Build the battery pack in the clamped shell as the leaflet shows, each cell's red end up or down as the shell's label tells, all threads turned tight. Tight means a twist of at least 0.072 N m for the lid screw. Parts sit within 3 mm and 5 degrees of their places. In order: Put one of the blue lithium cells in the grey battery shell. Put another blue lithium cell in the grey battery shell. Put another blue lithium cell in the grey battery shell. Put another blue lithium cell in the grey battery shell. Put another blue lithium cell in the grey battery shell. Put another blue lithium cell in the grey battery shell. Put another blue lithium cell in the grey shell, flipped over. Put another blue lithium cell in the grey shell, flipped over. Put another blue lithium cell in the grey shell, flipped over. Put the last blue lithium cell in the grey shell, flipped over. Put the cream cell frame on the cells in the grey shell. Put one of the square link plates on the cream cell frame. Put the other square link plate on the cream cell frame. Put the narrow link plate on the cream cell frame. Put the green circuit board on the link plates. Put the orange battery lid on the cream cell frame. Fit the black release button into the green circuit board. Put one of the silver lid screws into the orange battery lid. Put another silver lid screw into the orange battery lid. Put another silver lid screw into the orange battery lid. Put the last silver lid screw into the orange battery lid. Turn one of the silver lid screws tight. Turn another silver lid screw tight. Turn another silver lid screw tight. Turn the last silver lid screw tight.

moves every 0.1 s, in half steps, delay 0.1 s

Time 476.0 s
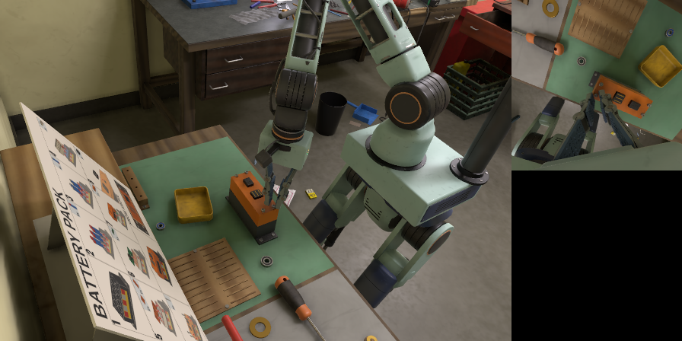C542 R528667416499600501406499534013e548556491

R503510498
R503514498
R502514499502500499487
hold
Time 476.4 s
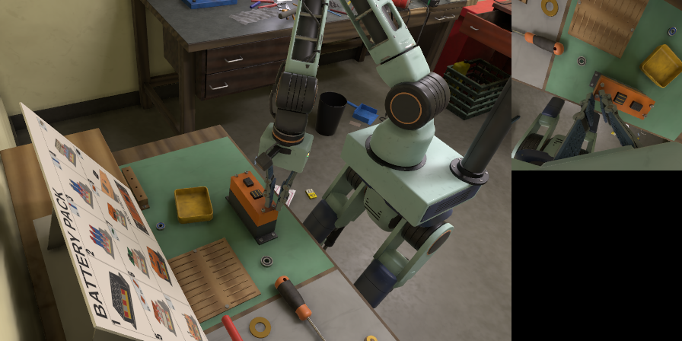C542 R528669416500600501406499534013e547556490

hold
hold
R500502500498508501500
R500502500498548501500
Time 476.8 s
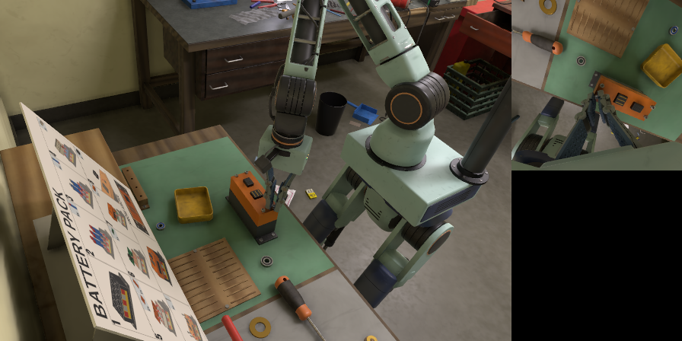C542 R528669416500600501406499535008e547556490

R501502497500590500500
R501502497502610499500
R501502497500612500500
R501502497498614501500e531458456
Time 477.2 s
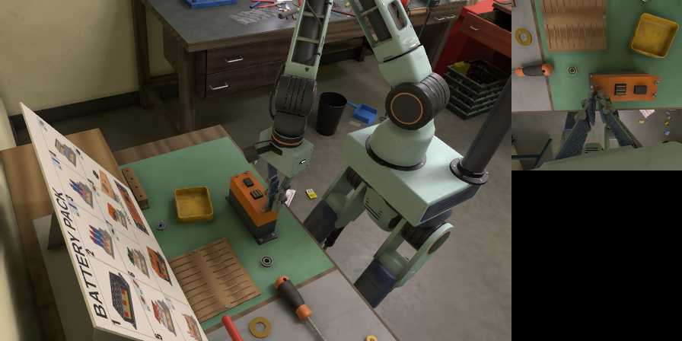C542 R528669416500600501447499585008e552547482

R501502497500612500500
R501502497500612500500
R501502497500616500500
R501502497500614500500
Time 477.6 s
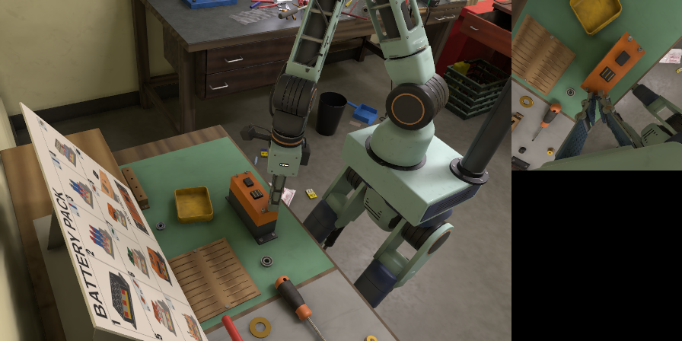C542 R528669416500600501528499596008e559539471

R501502497500612500500
R501502497500614500500
R501502497500614500500e521482458
R501502497500614500500
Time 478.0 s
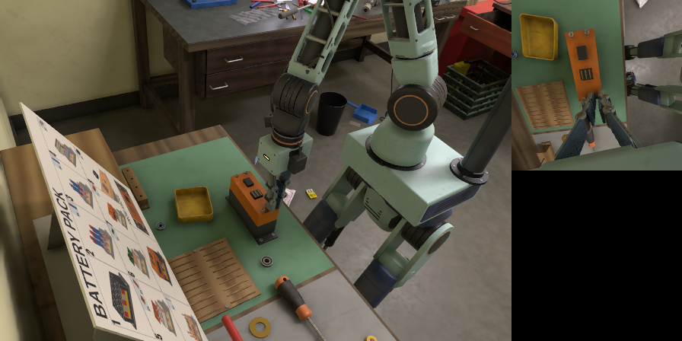C542 R528669416500600501585499553008e564535463

R501502497500616500500
R501502497500612500500
R501502497500614500500
R501502497500612500500e511496476
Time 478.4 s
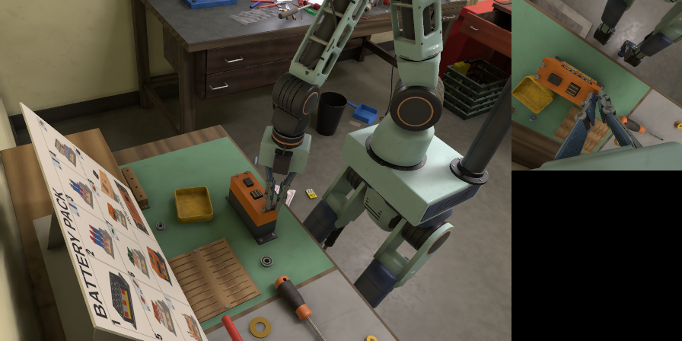C542 R528669416500600501592500461008e569532454

R501502497498614501500
R501502497498612501500
R499502498500612500500
R499502498500614500500
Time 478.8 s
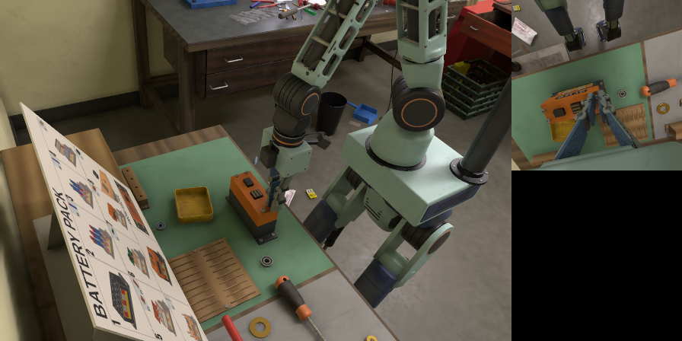C542 R529669416500600501531501405008e571531449

R499502498500612500500
R499502498498612501500e502498489
R499504498498612501500
R499504498498612501500
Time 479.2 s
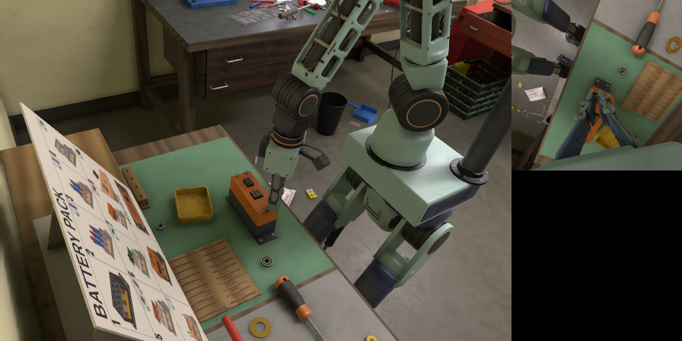C542 R529669416500600501450501414008e573530446

R499504498500614500500
R499504498500612500500
R499504498498612501500
R500504500498614501500
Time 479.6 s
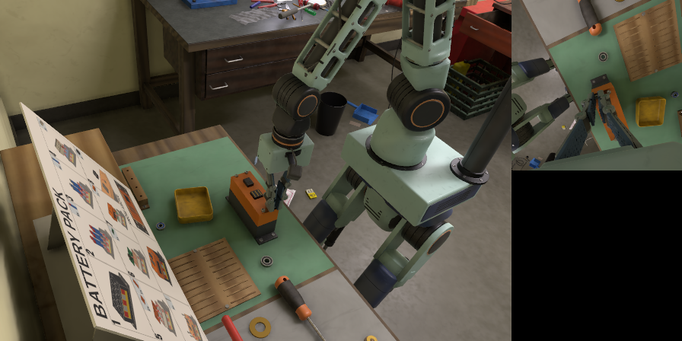C542 R529669416500600501402500481008e574530442

R500504500498612501500e503500493
R502504499500612500500
R502504499500606500500
R502504499500564500500
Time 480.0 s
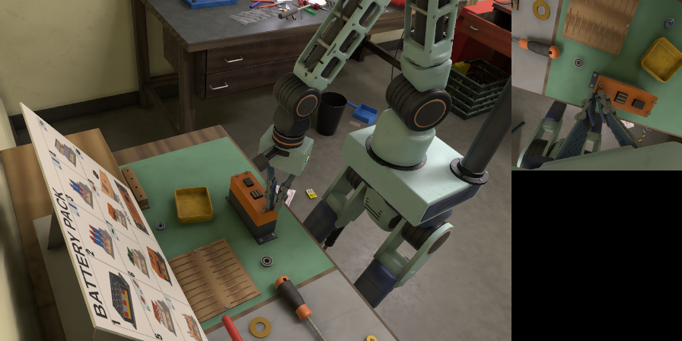C542 R529669416500600501420499560008e575530440

R502504499500524500500
hold
hold
R500504500500498500510
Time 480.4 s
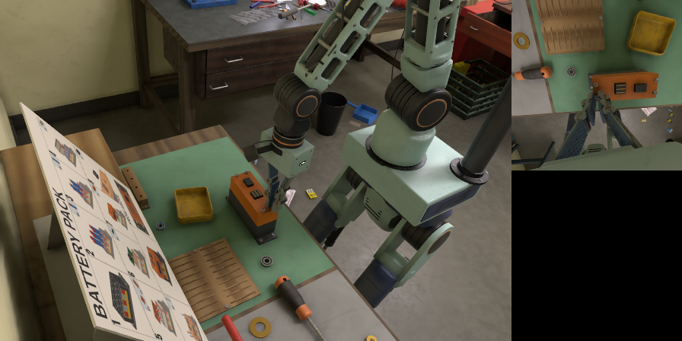C542 R529669416500600501434499575008e576530440

R502504499500498500506
hold
R500504500
R500502500
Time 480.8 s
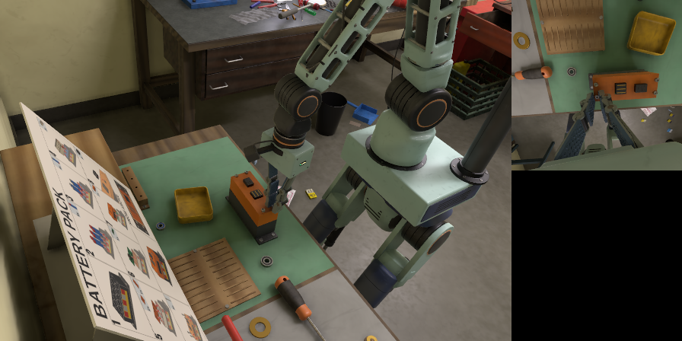C542 R529669416499600501434499575013e576530440

R500492500
R500482500500492500500
R500484500500450500500
R500494500502406499500
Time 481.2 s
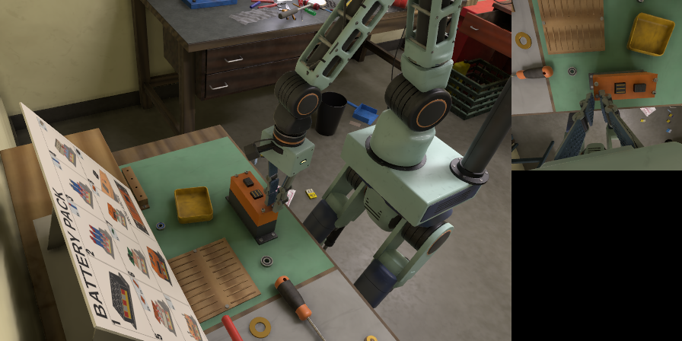C542 R529667416499600501429499570014e578529441

R498500501502386499500
R500500500502380499500
R500500500502382499500
R500500500502380499500
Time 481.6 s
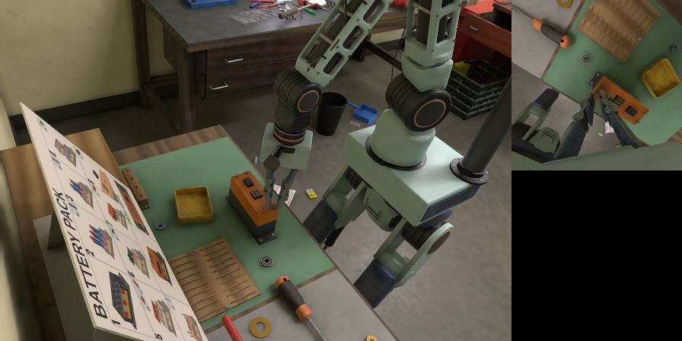C542 R529667416499600501400500494014e577529443

R500500500500382500500e494502516
R500500500500384500500
R500500500502380499500
R500500500502382499500
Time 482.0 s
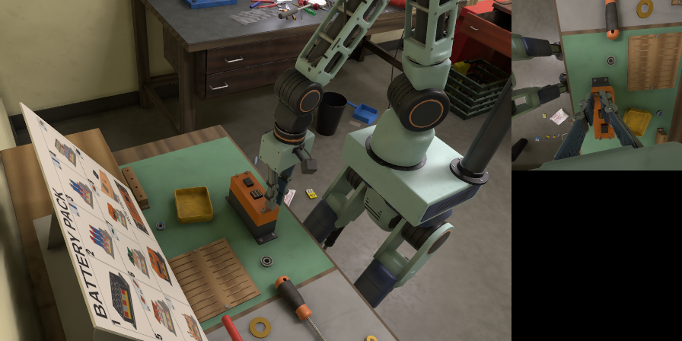C542 R528667416499600501441500419014e576529445

R500500500502380499500
R500500500502382499500
R500500500502384499500
R500500500500384500500
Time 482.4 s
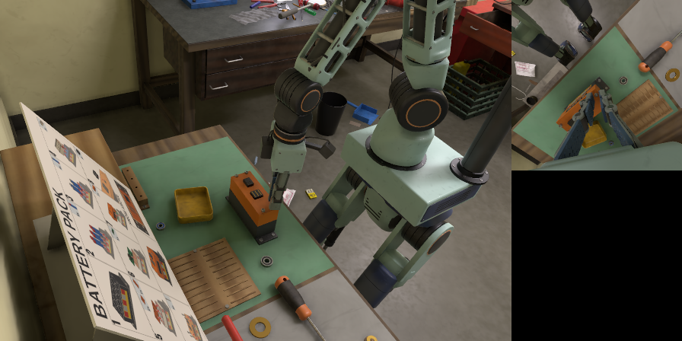C542 R528667416499600501526502404014e575530447

R500500500499382498500e490504521
R500500500502382499500
R498500501502384499500
R500502500500382500500
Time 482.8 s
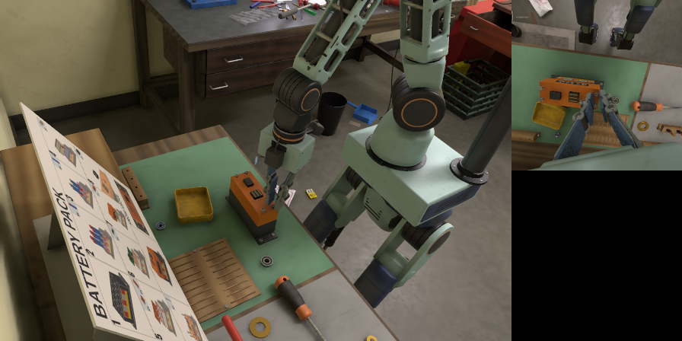C542 R528667416500600501591501459014e573530451

R500500500500382500500
R500500500500382500500e485506529
R500500500500382500500
R500500500500382500500
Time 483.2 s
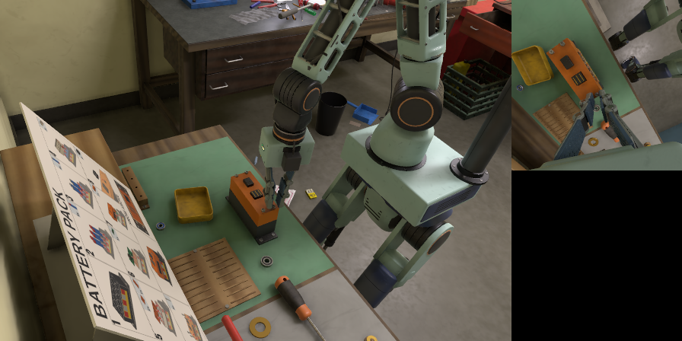C542 R528667416500600501594500534014e571531455

R500500500500384500500
R500500500501382502500e476516544
R500500500501382502500
R500500500500382500500
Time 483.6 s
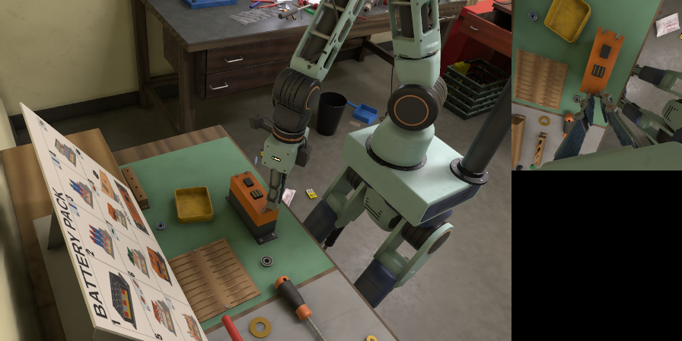C542 R528667416499600501522499598014e565535466

R500500500502384499500
R500502500502382499500
R500502500500382500500
R500500500500390500500
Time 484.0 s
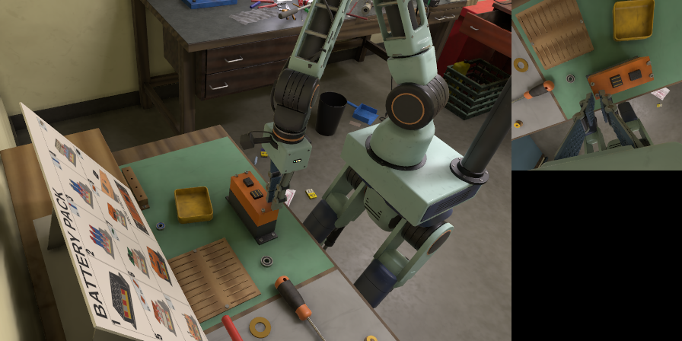C542 R528667416500600501439499579014e557542478

R500500500500432500500
R500500500500476500500
hold
hold
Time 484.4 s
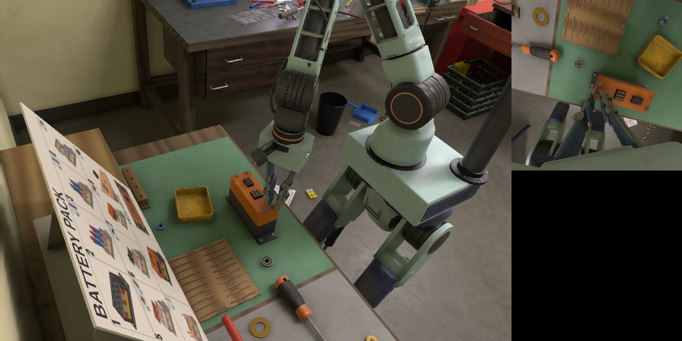C542 R528667416500600501412499547014e554545482

R500506500500498500500e493510507
R501510502499494498500e485518514
R501514502e481520515
R501514502500498500486e480518510
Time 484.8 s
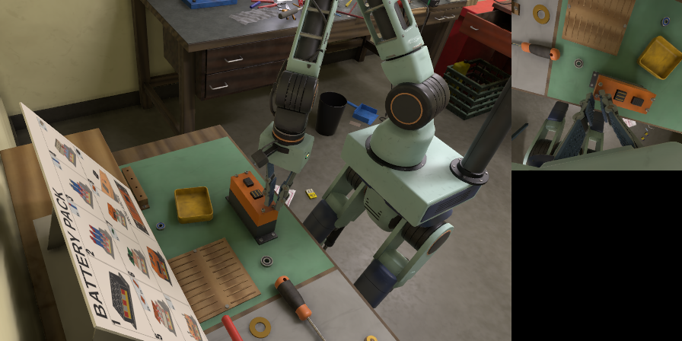C542 R528668416500600501411500545014e553547483

R502510499e489512505
hold
hold
R500502500500508500500
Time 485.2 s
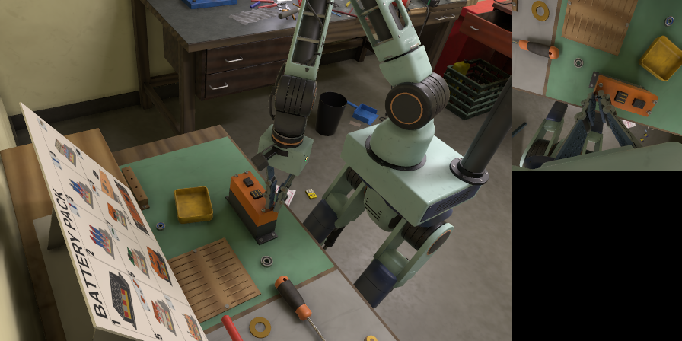C542 R528670416500600501410499544008e551550485

R500502500500548500500
R500502500500590500500
R502502499500608500500
R502502499500612500500
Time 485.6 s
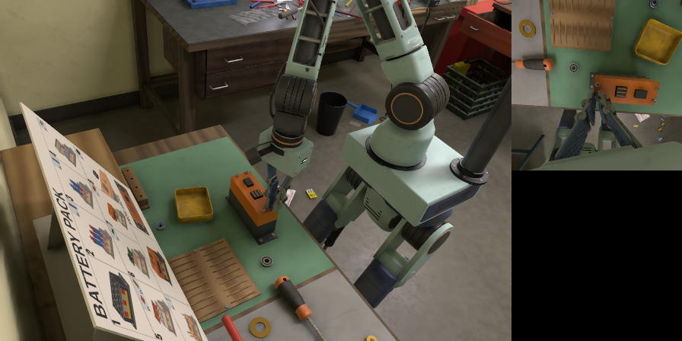C542 R528670416500600501438499579008e555543478

R500502500500612500500
R500502500502612499500
R500502500502612499500
R500502500500612500500
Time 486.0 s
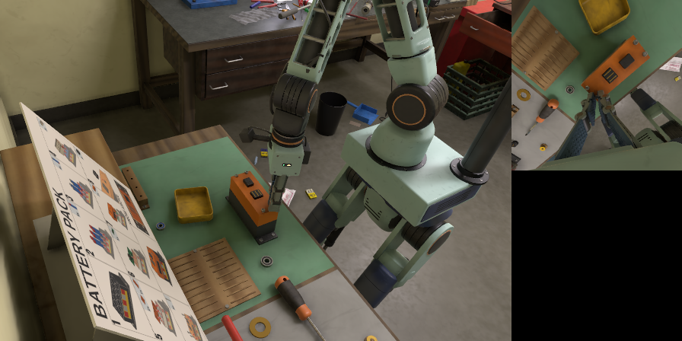C542 R528670416501600501517499599008e561537467

R500502500500612500500
R500502500500614500500
R500502500502612499500
R500502500502612499500
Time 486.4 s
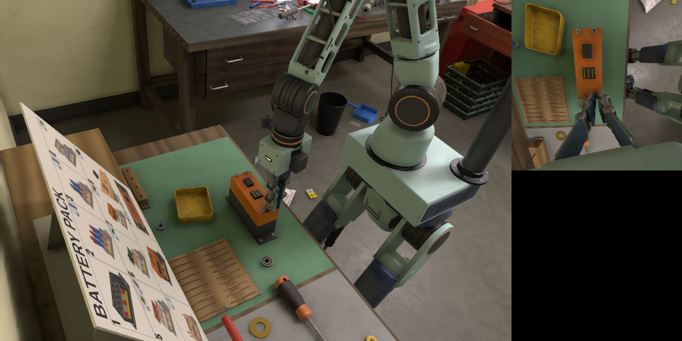C542 R528670416500600500585500553008e567533458

R500502500502612499500e512492471
R500502500500612500500
R500502500500612500500
R500502500500612500500
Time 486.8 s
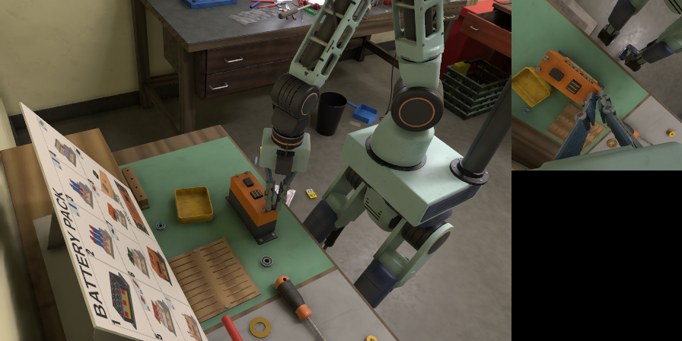C542 R528670416500600500596500472008e570531452

R500502500500612500500
R500502500500612500500e505498485
R500502500500612500500
R500502500500612500500
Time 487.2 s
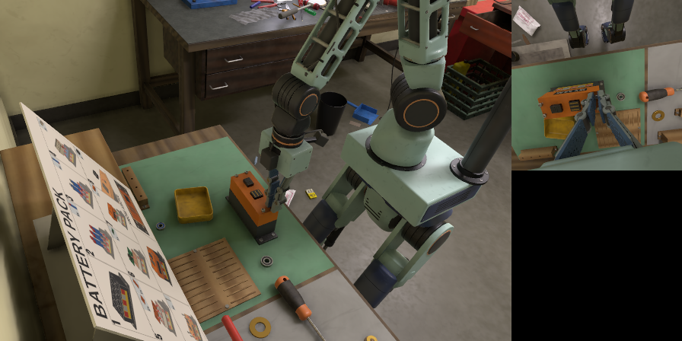C542 R528670416500600501543501410008e572531448

R500502500500612500500
R500502500500610500500
R501502502500612500500
R501502502500612500500
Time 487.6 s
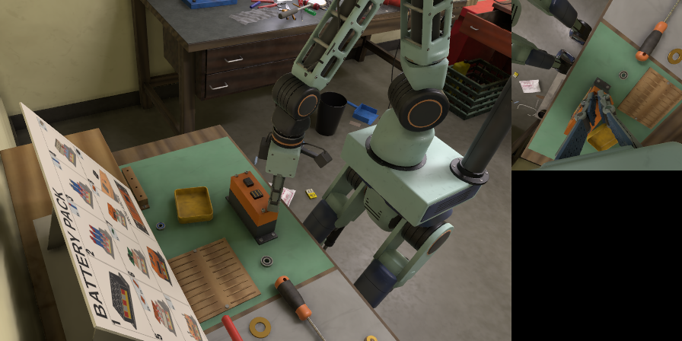C542 R528670416500600501462501408008e573530444

R501502502500614500500
R503502501500614500500
R503502501500612500500e503500493
R503502501500612500500
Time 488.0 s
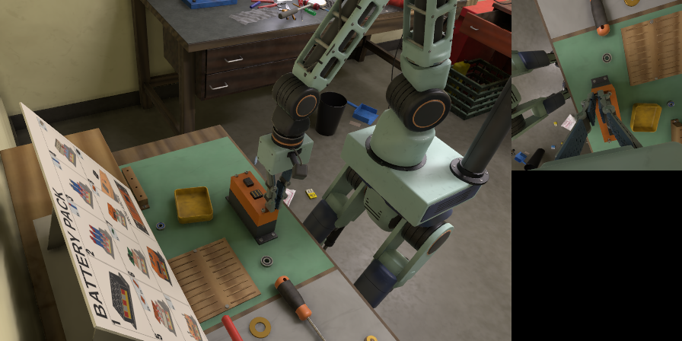C542 R529670416500600501406500467008e575530442

R501502502500614500500
R501502502500612500500
R501502502500612500500
R501502502500606500500
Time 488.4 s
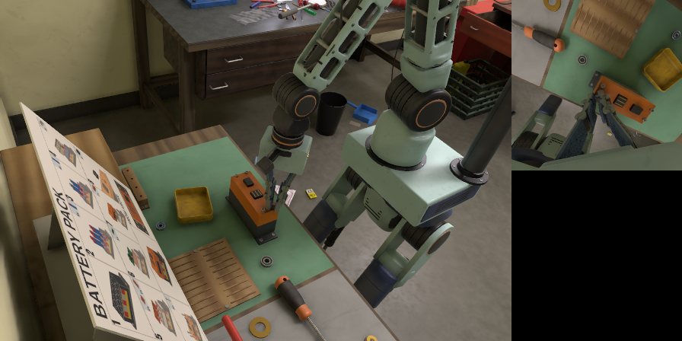C542 R529670416500600500413500549008e576530439

R501502502500566500500
R501502502500522500500
hold
hold
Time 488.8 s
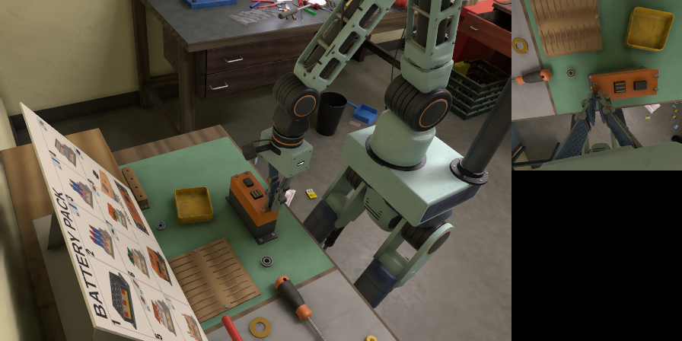C542 R529670416500600500439500579008e576530439

R501502502500500500510
R501502502500500500506
hold
hold
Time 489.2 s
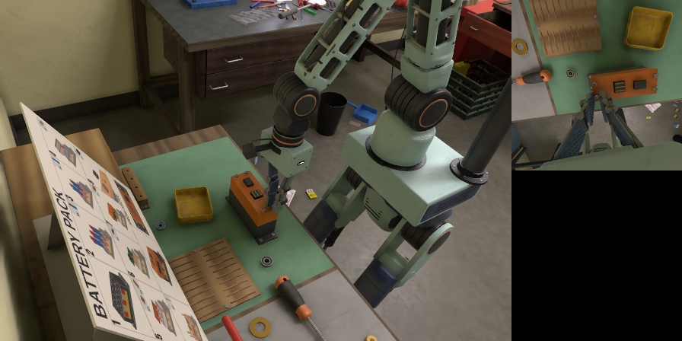C542 R529669416500600500439500580014e576530439

hold
hold
R500496500
R500486500
R499482498500472500500
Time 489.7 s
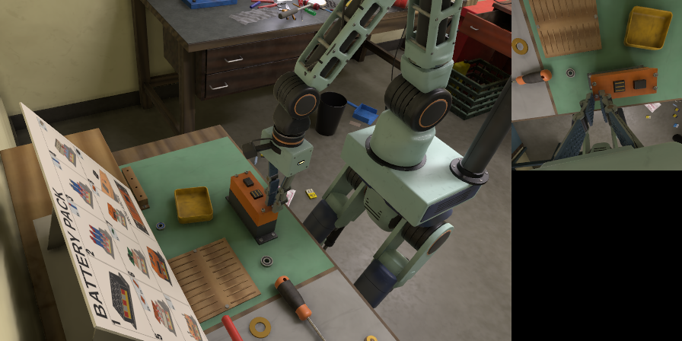C542 R529669416500600500439500579014e577530439

R499488498501428502500
R500496500503396501500
R500500500502384499500
R500500500501386497500
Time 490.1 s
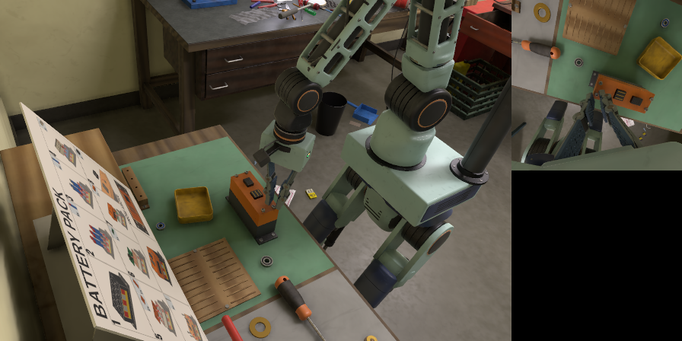C542 R529667416500600501406499534014e579529440

R500500500500388500500
R500500500500386500500e494500516
R500500500500386500500
R498500501500386500500
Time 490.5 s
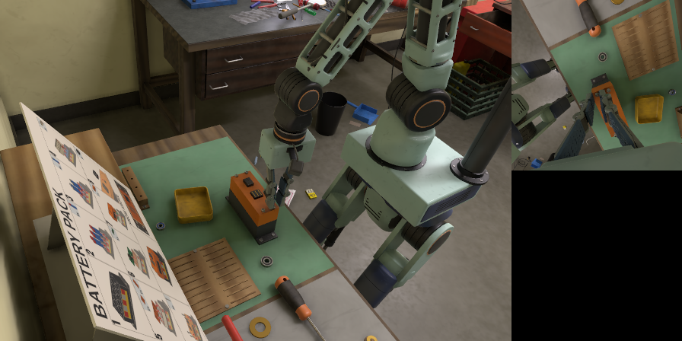C542 R529667416500600501418500443014e577529443

R500500500500386500500
R500500500502386499500
R500500500502384499500
R500500500500386500500
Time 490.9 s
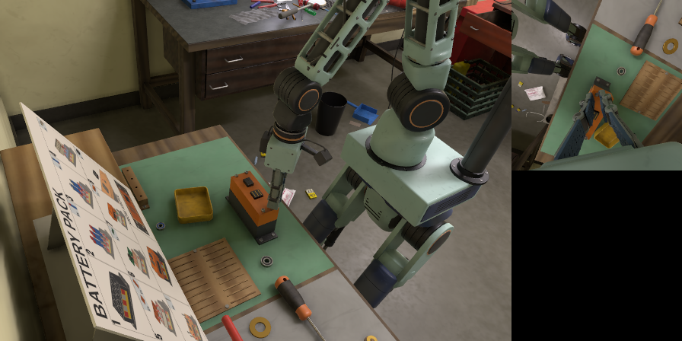C542 R529667416500600501489501401014e576529445

R500500500500384500500
R500500500500386500500
R499500498502386499500
R500500500502384499500
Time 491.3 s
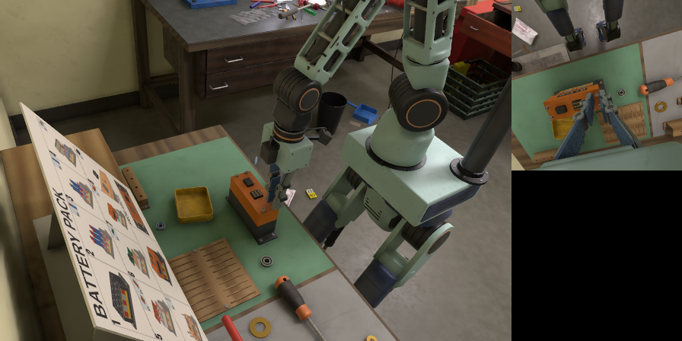C542 R529667416500600501568501426014e575529447

R500500500500384500500
R500500500500386500500e491502520
R500500500500386500500
R498500501500388500500
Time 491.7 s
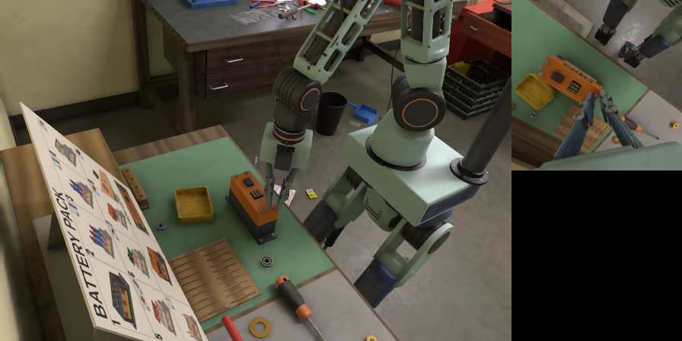C542 R529667416500600501600500493014e574530450

R500500500500384500500
R502500499500384500500
R500498500500384500500
R500500500500386500500
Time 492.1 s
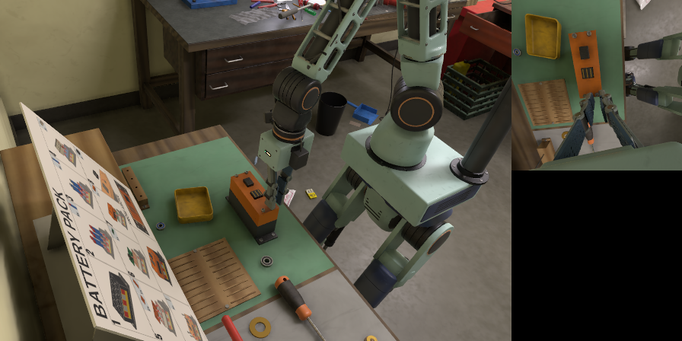C542 R529666416500600501562499578014e571531455

R500500500500386500500
R500500500500386500500e480512536
R500500500500386500500
R500500500500386500500
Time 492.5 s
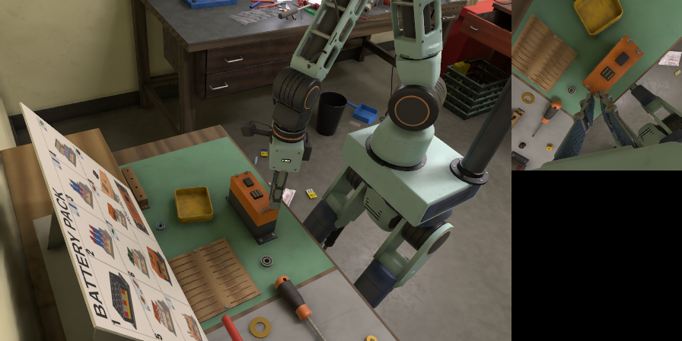C542 R528666416500600501482499598014e567533462

R500500500500388500500e471524554
R500500500498412501500e467528559
R498500501498456501500
hold
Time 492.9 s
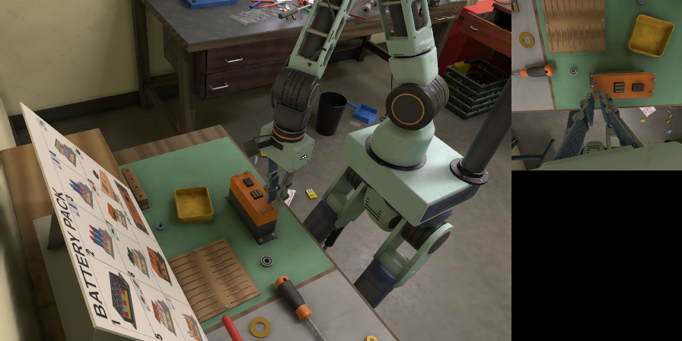C542 R528666417500600500428500570014e562537472

hold
hold
R500502500500494500500e490510511
R502504499500486500500e482516521
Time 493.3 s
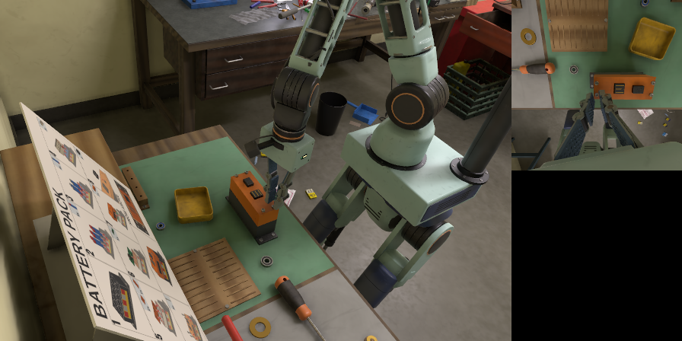C542 R528667416500600501427499568014e561538473

R502506499500476500500e475524528
R502508499502470499500e469530534
R500514500500478500500e470530527
R500516500500490500486e475522516
